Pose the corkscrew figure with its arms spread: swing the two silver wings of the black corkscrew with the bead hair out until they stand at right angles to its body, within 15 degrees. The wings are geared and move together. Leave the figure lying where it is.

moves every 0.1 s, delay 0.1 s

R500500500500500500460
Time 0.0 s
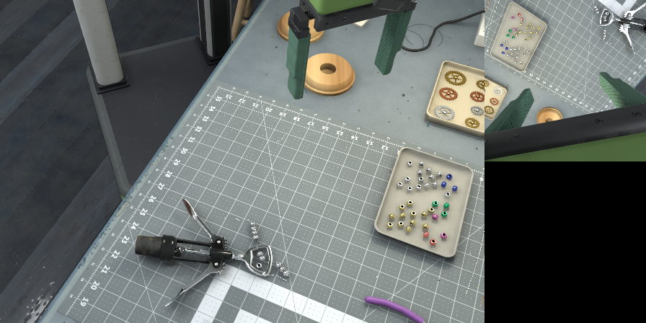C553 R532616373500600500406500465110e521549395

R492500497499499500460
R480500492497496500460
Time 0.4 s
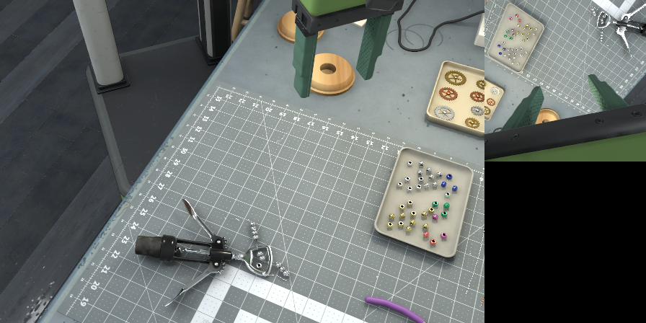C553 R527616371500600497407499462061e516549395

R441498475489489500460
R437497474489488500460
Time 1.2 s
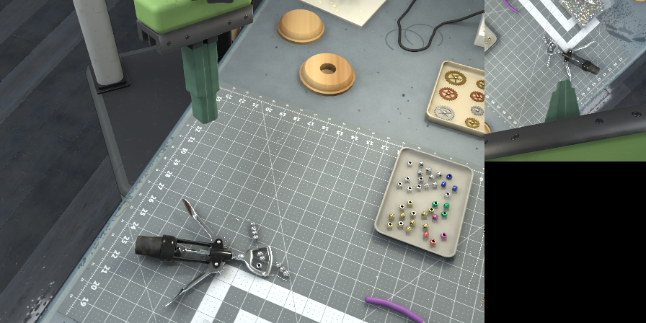C553 R486614354503596473421486441000e480549396

R468496487494494502500
hold
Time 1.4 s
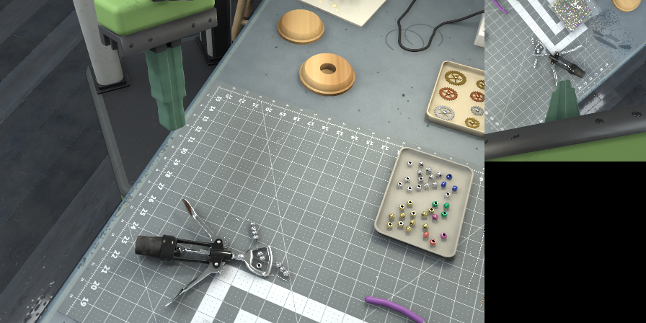C553 R479613351503595470423483438000e474549396

R494499497
hold
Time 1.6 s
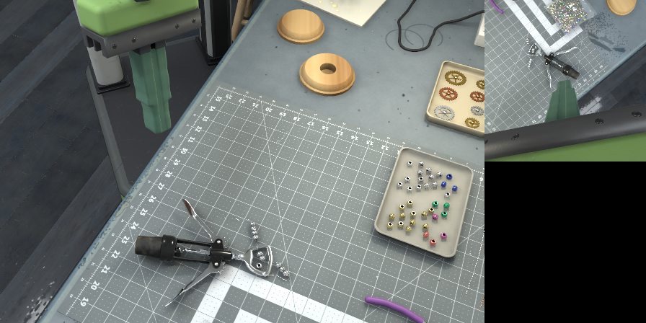C553 R478613351504595469424482437000e473549396

hold
hold
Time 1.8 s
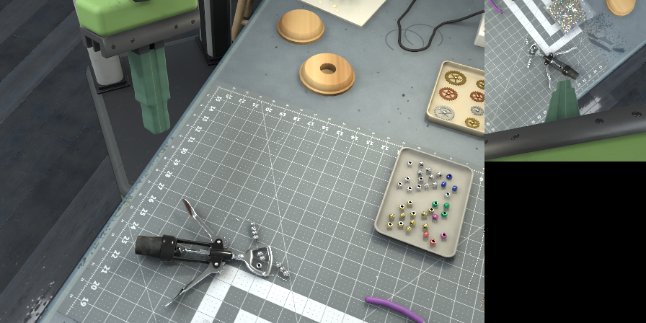C553 R478613350503595469424482437000e473549396

hold
R500503500e501504501
R500509500e501510501
R500517500e501518501
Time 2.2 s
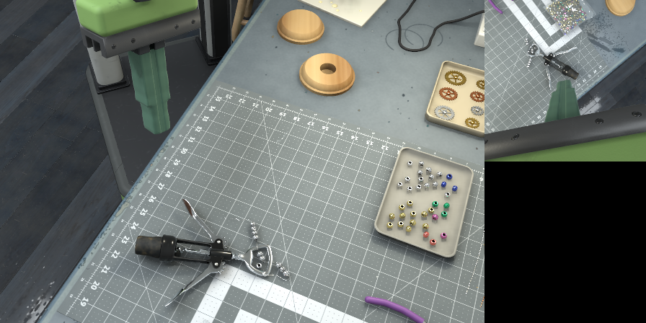C553 R478613350503595468424482437000e473550396

R500525500e501523499
R500532500e501527498
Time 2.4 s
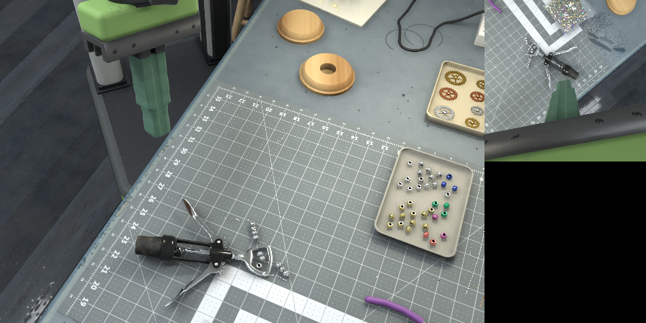C553 R478616350503595468424482437000e473554396

R500536500e501529496
R500535500e501529497
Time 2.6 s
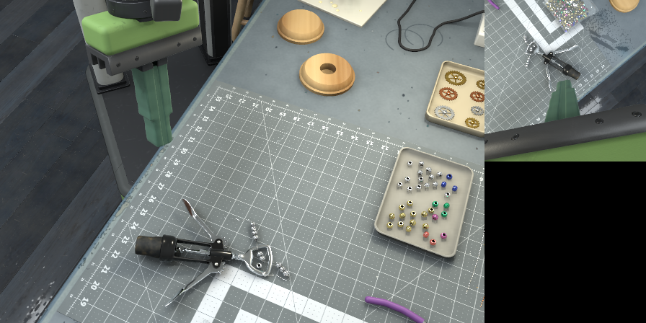C553 R478621350503595469424482437000e473559396

R500535500e501529499
R500534500498500500500e501529500
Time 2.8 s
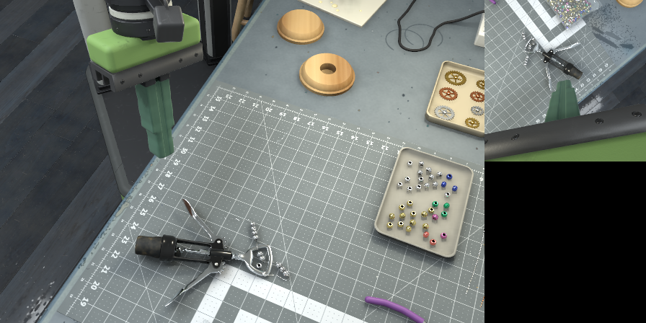C553 R478626350503595470424483437000e473564395

R500534500e501529500
R500533500e501529500
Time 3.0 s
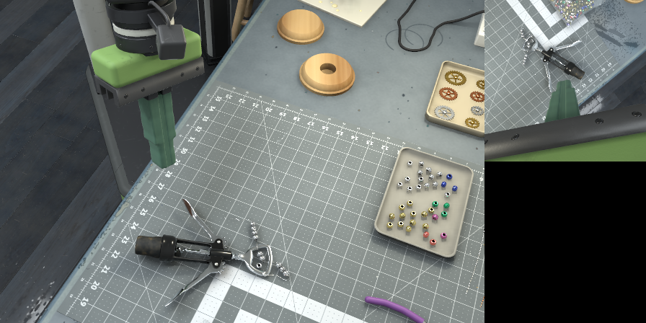C553 R478631351503595470424483437000e473569396

R500534500e500529500
R500534500e500529499
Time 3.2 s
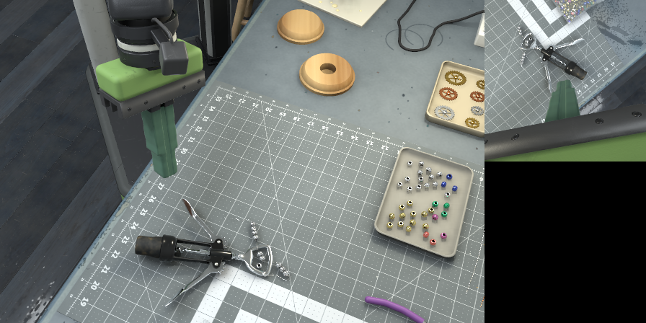C553 R478636351503595470424482437000e473574396

R500534500e500529499
R500535500e500529499
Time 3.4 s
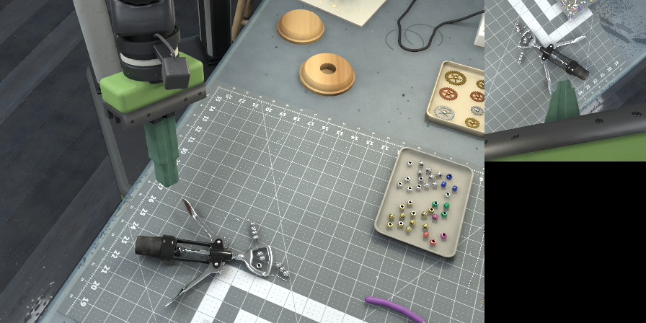C553 R478641351503595470424482437000e473579396

R500534500e500529499
R500531500e500529501
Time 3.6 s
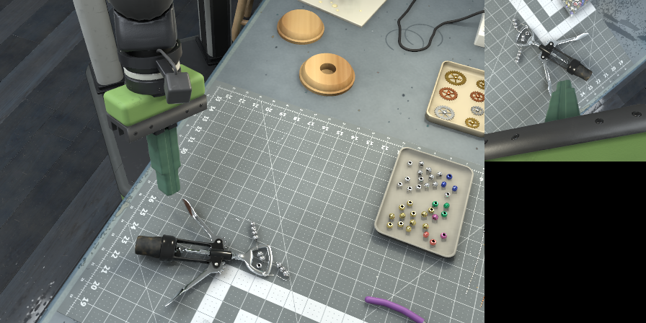C553 R478646351503595470424482437000e473584396

R500525500e500526504
R500517500e500518503
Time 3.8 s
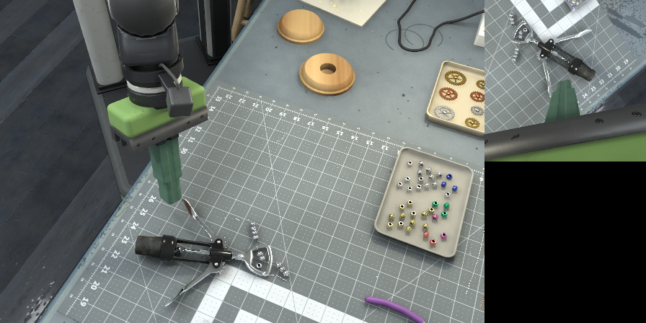C553 R478651351503595469424482437000e473589396

hold
hold
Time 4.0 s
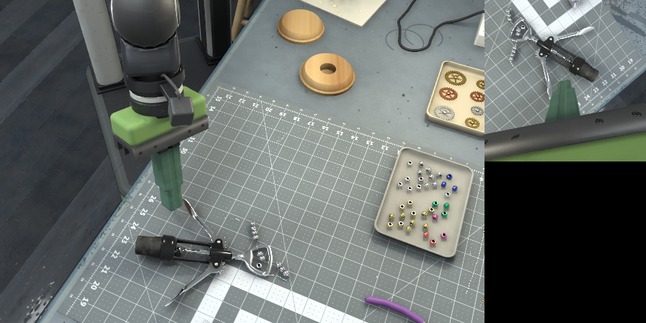C553 R477654351503595468424481437000e473591397

hold
hold
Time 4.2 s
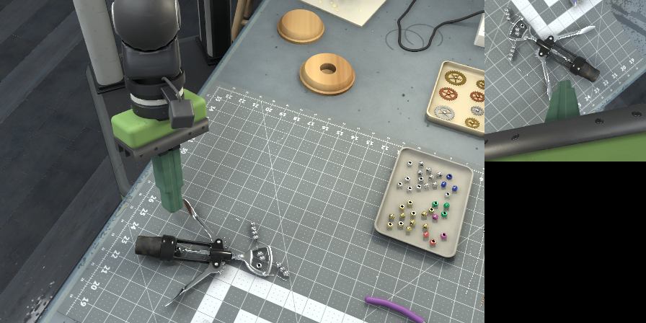C553 R478654351503595468424481437000e473591397

R500505500e500505500
R500513500e500513500
R500523500e500521499
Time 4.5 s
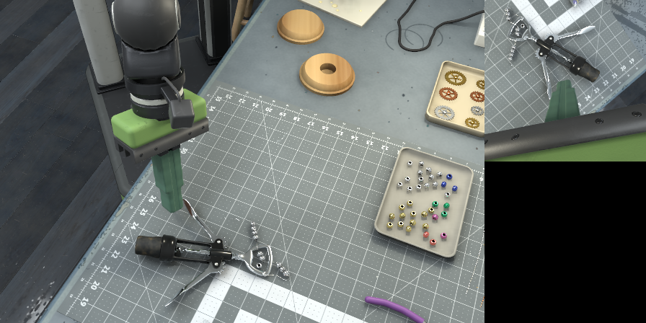C553 R478655351503595468424481437000e473592397

R500528500e500527499
R500527500e500527500
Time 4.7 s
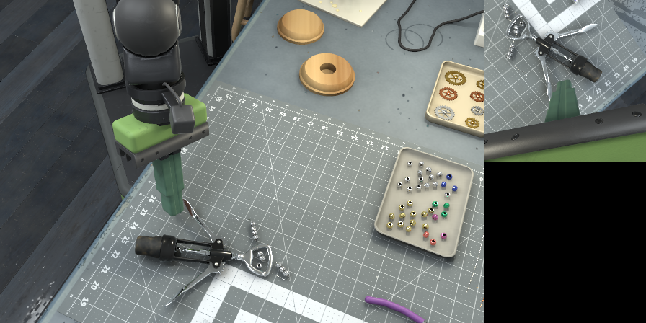C553 R478659351503595468424482437000e473597397

R500519500e500519500
hold
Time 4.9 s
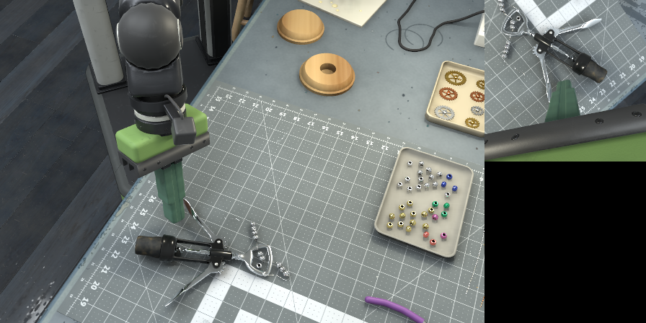C553 R477663351503595468424482437000e473601397

hold
hold
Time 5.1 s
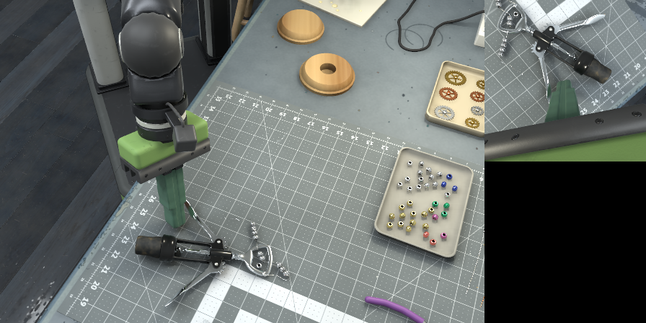C553 R477665351503595468424481437000e473601397

R503500501500504499500
R505500503500508497500
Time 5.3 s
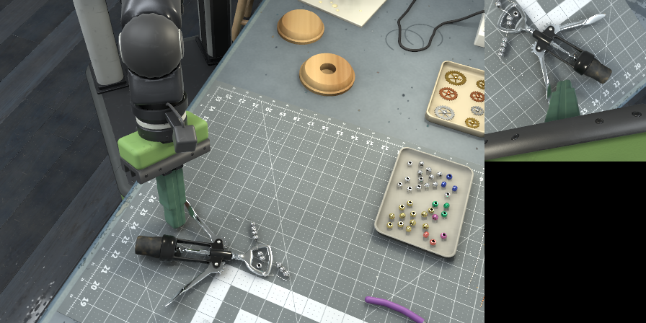C553 R477665351503595468424482438000e473601397

R508500507501514495500
R510500510501517493500
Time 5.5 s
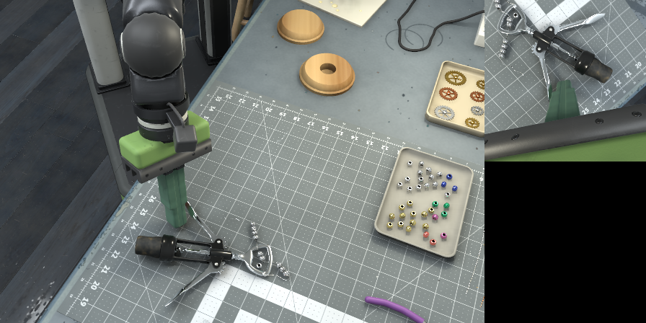C553 R479665351503595468421483442000e474601398

R512500512501519492500
R513500512501520492500
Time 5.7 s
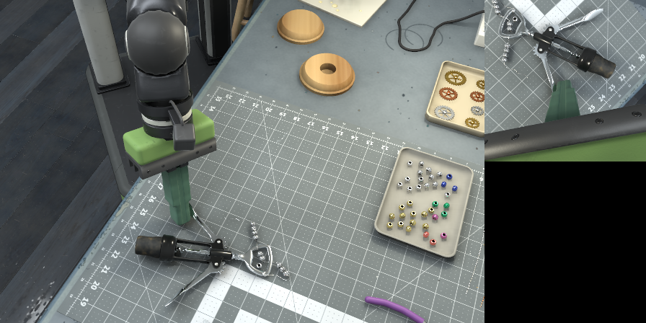C553 R480665353504595468415487450000e475601399

R515500512501520492500
R516500511501520492500
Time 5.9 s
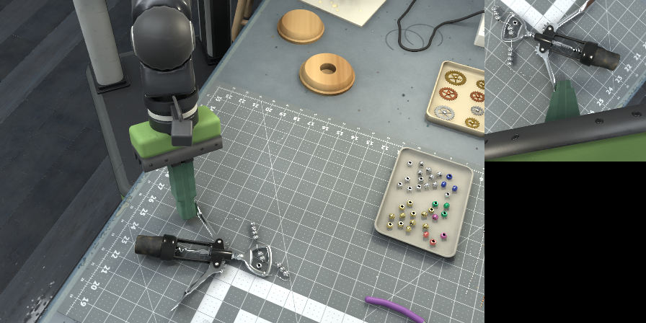C553 R482665355504595468409491460000e477601401

R517500510501520492500
R516500509502520492500
